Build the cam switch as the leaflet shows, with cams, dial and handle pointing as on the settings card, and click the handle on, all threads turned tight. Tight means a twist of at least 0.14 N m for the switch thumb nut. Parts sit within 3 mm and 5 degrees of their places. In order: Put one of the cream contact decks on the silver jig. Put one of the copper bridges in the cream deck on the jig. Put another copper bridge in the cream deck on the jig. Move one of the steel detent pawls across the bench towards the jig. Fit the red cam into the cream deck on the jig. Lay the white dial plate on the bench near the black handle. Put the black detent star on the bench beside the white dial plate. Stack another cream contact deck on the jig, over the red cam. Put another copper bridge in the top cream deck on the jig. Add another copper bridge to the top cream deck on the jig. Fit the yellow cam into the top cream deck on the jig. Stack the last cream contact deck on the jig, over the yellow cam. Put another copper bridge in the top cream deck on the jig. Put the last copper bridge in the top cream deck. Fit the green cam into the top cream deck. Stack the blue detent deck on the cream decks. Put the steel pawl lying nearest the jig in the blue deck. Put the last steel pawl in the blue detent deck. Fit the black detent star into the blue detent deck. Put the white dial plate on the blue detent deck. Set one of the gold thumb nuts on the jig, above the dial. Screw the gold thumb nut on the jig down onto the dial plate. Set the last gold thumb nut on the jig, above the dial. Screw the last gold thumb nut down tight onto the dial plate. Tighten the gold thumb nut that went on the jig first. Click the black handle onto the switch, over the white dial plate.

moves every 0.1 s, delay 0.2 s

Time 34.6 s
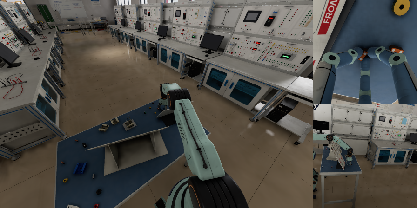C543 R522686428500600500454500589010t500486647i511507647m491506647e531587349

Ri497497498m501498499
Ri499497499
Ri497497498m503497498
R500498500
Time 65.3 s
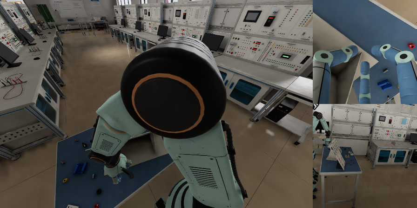C543 R459659288500600500413500451028t500478647i519511647m481511646e504524278

R500515500
hold
hold
hold
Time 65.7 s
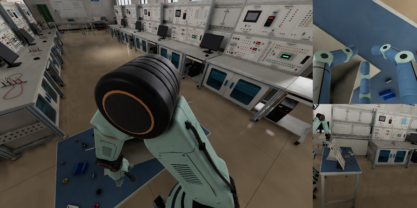C543 R459668288500600500413500451028t500478647i519511647m481511646e499527280

hold
B500504501
B500510504
B500516507
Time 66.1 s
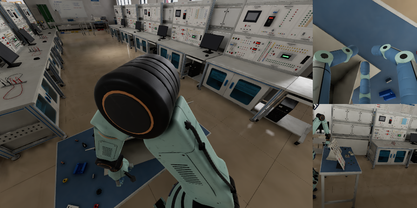C543 R459668288500600500413500451028t500478647i519511647m481511646e498527280

B500522509
B500527511
B500531513
B500533514
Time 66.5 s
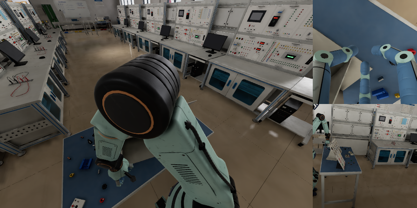C543 R459668288500600500413500451028t500478647i519511647m481511646e498527280

B500534514
B500533513
B500531512
B500528511
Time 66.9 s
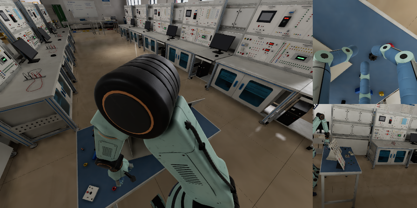C543 R459668288500600500413500451028t500478647i519511647m481511646e500527281

B500522510
B500517507
B500510504
hold
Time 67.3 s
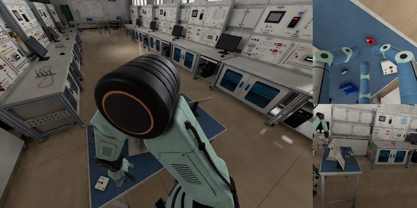C543 R460668288500600500413500451028t500478647i519511647m481511646e499527280

hold
hold
hold
hold
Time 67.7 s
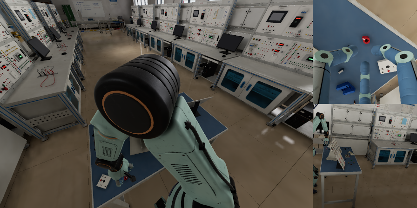C543 R459668288500600500413500451028t500478647i519511647m481511646e498527280

R499504499500509500500
R499508499500519500500
R498512500500528500500
R498513500500535500500
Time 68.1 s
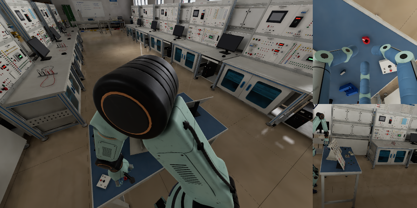C543 R459670287500600500407500463028t500478647i519511647m481511646e497528280

R500514500500536500500
R500513500500534500500
R500514500499525500500
R500513500500514501500
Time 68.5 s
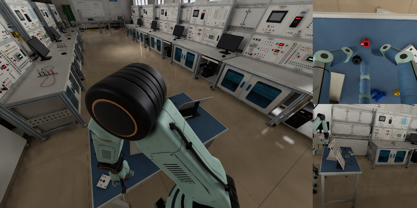C543 R459676288501600500401501515028t500478647i519511647m481511646e492532282

R500509500500507501500
R500503499500502500500
hold
hold
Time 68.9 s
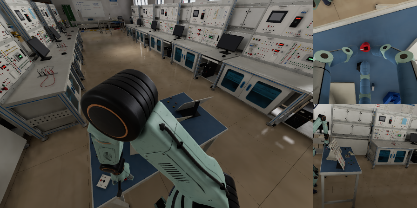C543 R459679287500600500404500529028t500478647i519511647m481511646e489535283

R499506500
R497512499
R498514499500501500500
R499513500
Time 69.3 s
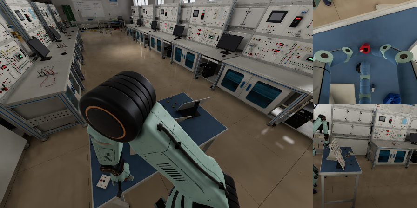C543 R458683287500600500404500529028t500478647i519511647m481511646e487537283

R500509500
R500506500
hold
hold
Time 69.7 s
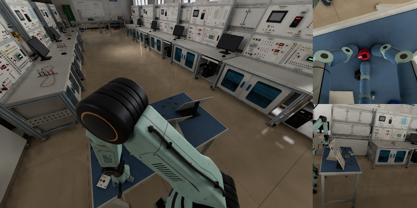C543 R458686287500600500404500529028t500478647i519511647m481511646e484540284

hold
Rt500505500i496497500m504497500
hold
Rt500505500i496497500
Rt500505500i495497500m504498500
Rt500505500m504498500
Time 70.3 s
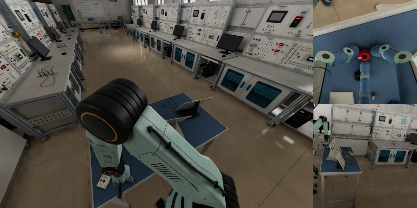C543 R458686287500600500404500529021t500482647i516509647m484509646e484540284

Rt500505500i495498500m504498500
R500501500t500502499i497499499m502499499
Rt500505497i493496496m506496496
Rt500506496i491495494m509495495
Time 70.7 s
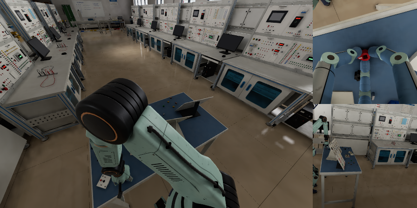C543 R458686287500600500404500529015t500485647i513508647m486508647e484540284

Rm508495495
Ri492495496
hold
Rm508496496
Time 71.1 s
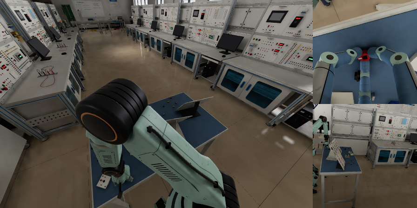C543 R458686287500600500404500529013t500486646i512507646m487508646e484540284

R500498500
R500485500
R499470502
R494457510
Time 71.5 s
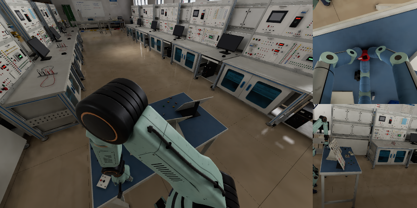C543 R458684287500600500404500529013t500486646i512507646m487508646e486538284

R486451519
R477454530
R472464539
R469474547
